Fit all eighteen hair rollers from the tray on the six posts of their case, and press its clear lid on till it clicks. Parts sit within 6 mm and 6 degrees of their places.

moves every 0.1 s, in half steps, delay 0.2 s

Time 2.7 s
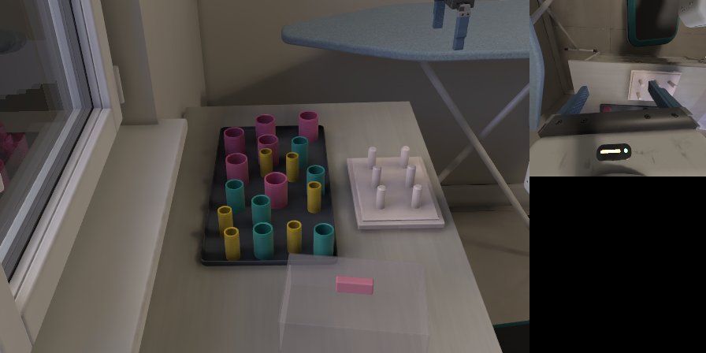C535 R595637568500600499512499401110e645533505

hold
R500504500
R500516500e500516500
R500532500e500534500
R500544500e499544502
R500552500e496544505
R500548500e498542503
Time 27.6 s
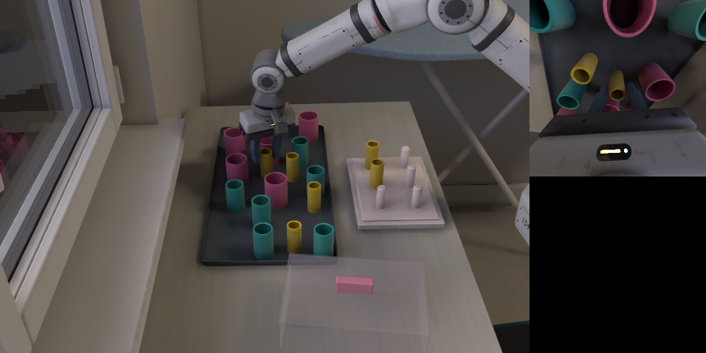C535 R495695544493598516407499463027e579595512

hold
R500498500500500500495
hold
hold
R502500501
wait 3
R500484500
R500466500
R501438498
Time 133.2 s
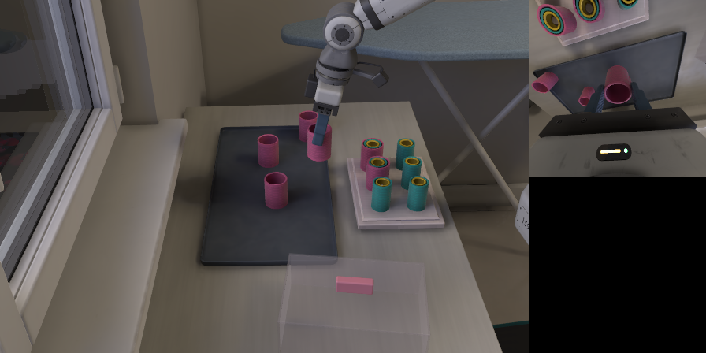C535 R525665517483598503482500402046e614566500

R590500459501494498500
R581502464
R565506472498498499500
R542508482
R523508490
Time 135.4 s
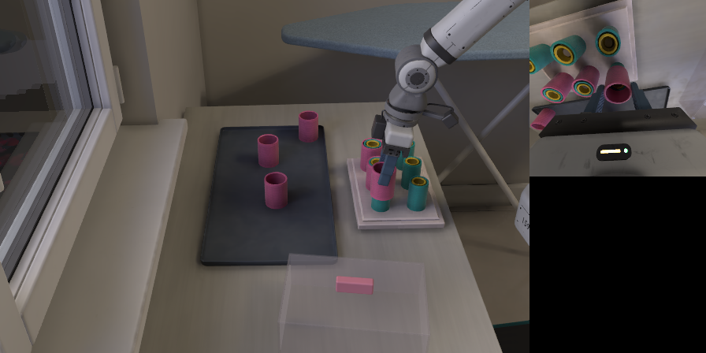C535 R554683505483598502487500401046e630560495

hold
R500502500
hold
hold
hold
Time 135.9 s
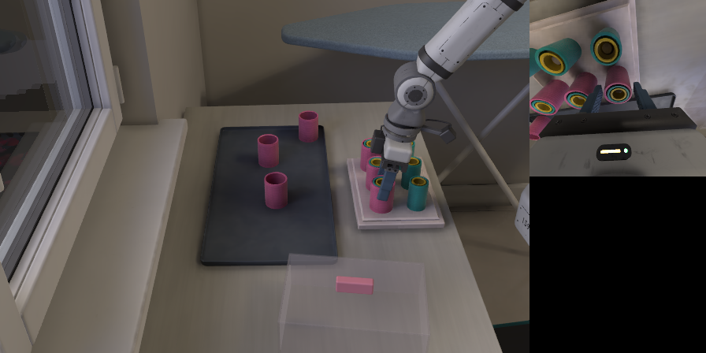C535 R554689505483598502487500401056e625562495

R501474498
R498448503
R477440523500502500500
R450450545500504500500
R432470561500508500500
R425488571500510500500
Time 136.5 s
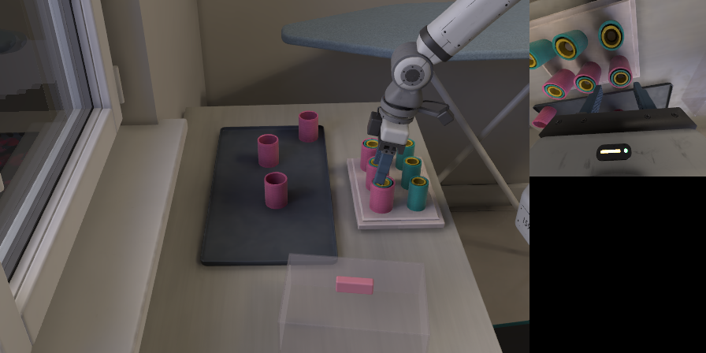C535 R549678510483598502485500401056e629561496

R419498574500512500500
R418500576500512500500
R419498574502512501500
R419500574502512501500
R419500574502512501500
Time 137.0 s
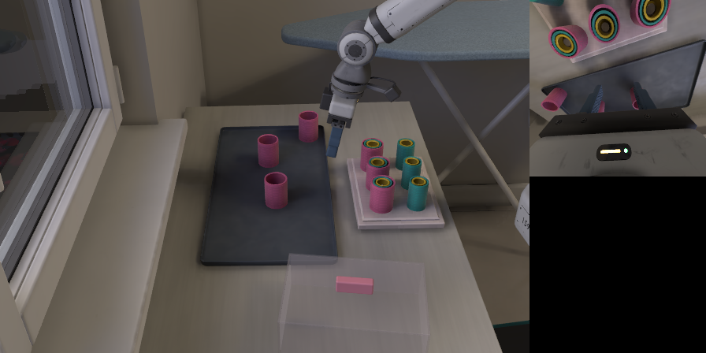C535 R529677527483599503476499403056e615566503

R419502574500512500500
R419504574500512500500
R422510571502512501500
R432520561502508501500
R448528548502504501500
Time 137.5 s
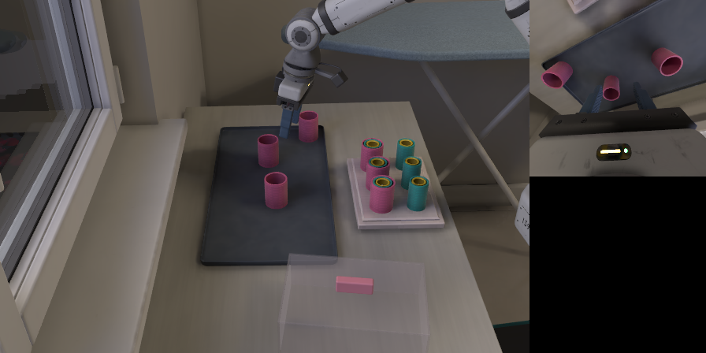C535 R507677548484599505465500406056e596579513

R469528529
R487524510
R497514500
R500508500
R500504500
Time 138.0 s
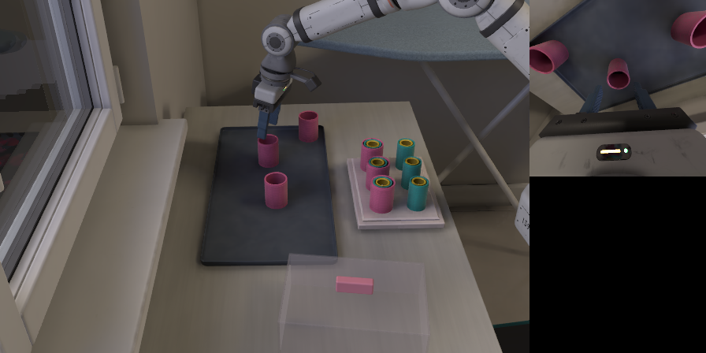C535 R497684556484599507462500407056e586591520

R500504500
hold
hold
hold
R501508498
R501520498
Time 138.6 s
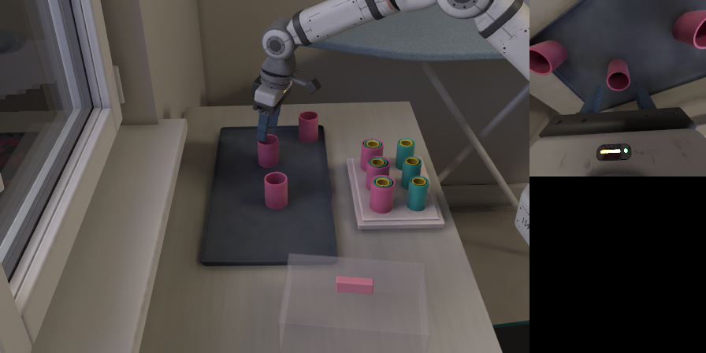C535 R497685556484598507462500407056e585592520

R500532500
R498538499
R500532497
R501520498
hold
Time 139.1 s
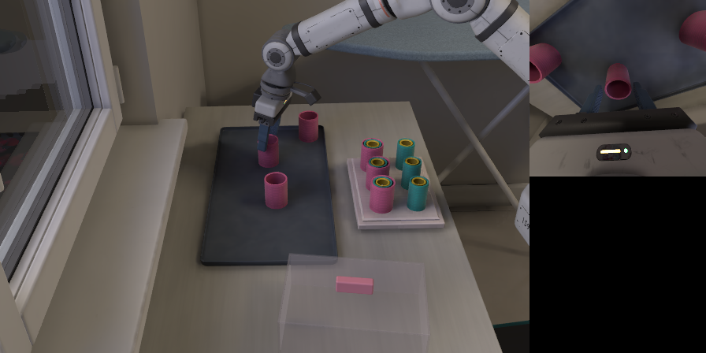C535 R496692556484598507462500407056e584594520

R500502500
R500500500500500500487
hold
hold
hold
hold
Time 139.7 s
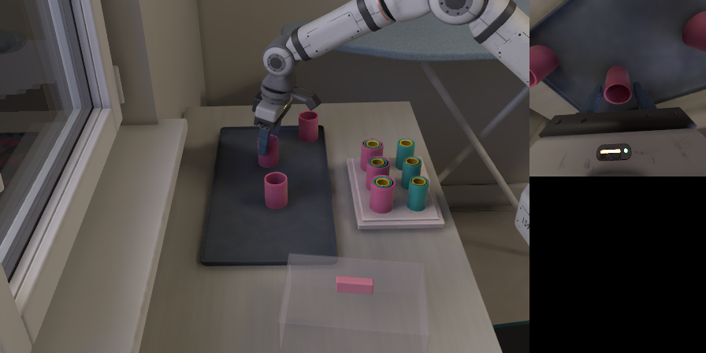C535 R497694556484598507462500407053e583595521

hold
R500482500500500500496
R500462500
R503432500
R506408499
R525400494
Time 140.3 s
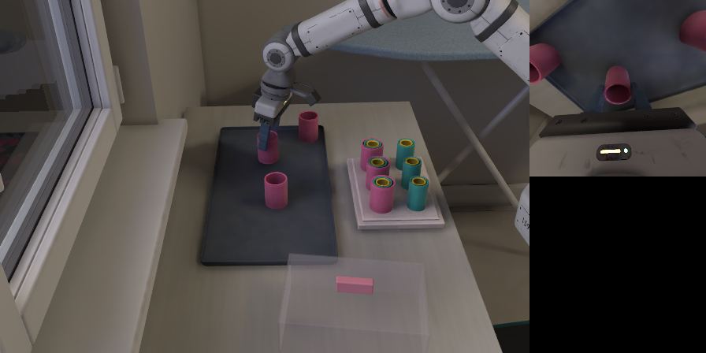C535 R497690556484598507462500407046e584593520

R549410490500502500500
R575436485500504500500
R596462481498506499500
R604482480498506499500
R607494479500508500500
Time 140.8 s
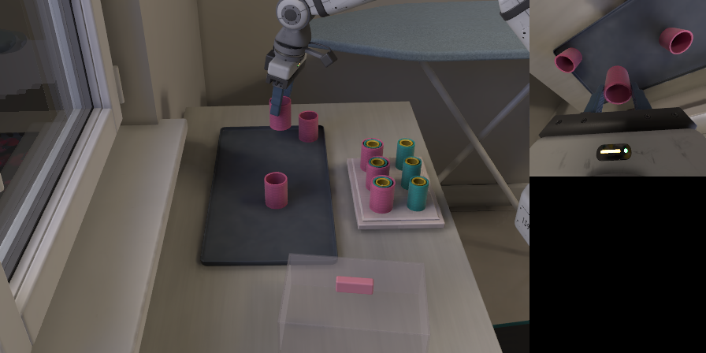C535 R507668554484598507461500408046e597579516

R608500478500508500500
R608500478500506497500
R608498478500506497500
R607500477498508499500
R607500479500508500500
